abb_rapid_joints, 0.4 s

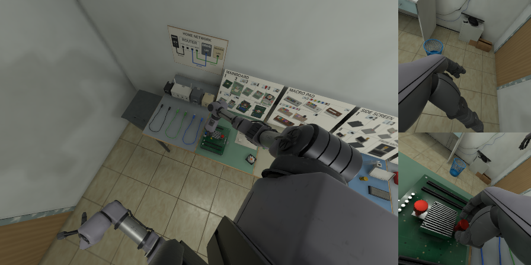R joints 5 26 63 63 -84 -115, 331 -395 68, 1 -1 -100, -8 100 -1, 26, tips 15 26 124, 22 67 125, 5 67 125, -11 40 66, -27 38 60. L joints 5 2 94 -35 -81 149, 500 404 282, 75 17 -64, 52 -75 41, 96, tips 15 12 123, 26 -105 124, 5 -106 125, -16 -106 122, -40 -102 103. Torso joints 704. Base. Camera 193 -45 991, 21 -29 -93, -81 -59 0
T_ROB_R: MoveAbsJ [5.3,26.3,63.4,62.8,-84.3,-114.7], vmax, fine, tool0;
T_ROB_R: g_MoveTo 26.0;
T_ROB_R: Set_thumb [14.8,26.2,124.3];
T_ROB_R: Set_index [22.3,67.0,125.0];
T_ROB_R: Set_middle [5.0,67.4,125.1];
T_ROB_R: Set_ring [-11.3,40.1,65.9];
T_ROB_R: Set_little [-27.0,37.5,59.6];
T_ROB_L: MoveAbsJ [4.9,1.6,94.0,-34.9,-80.9,149.0], vmax, fine, tool0;
T_ROB_L: g_MoveTo 96.0;
T_ROB_L: Set_thumb [15.0,12.0,123.1];
T_ROB_L: Set_index [25.9,-105.4,124.4];
T_ROB_L: Set_middle [5.0,-106.2,125.3];
T_ROB_L: Set_ring [-16.1,-106.3,121.7];
T_ROB_L: Set_little [-39.7,-102.0,103.2];
Set_torso [704.0];
Set_base [0.0,0.0,0.0];

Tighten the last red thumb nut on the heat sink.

T_ROB_R: MoveAbsJ [19.8,15.8,45.7,29.5,-101.9,-159.3], vmax, fine, tool0;
T_ROB_R: g_MoveTo 26.5;
T_ROB_R: Set_thumb [14.9,25.7,124.4];
T_ROB_R: Set_index [22.2,67.0,125.0];
T_ROB_R: Set_ring [-11.5,40.5,65.7];
T_ROB_R: Set_little [-27.3,37.4,59.7];
T_ROB_L: MoveAbsJ [4.9,1.6,94.1,-34.8,-80.9,148.9], vmax, fine, tool0;
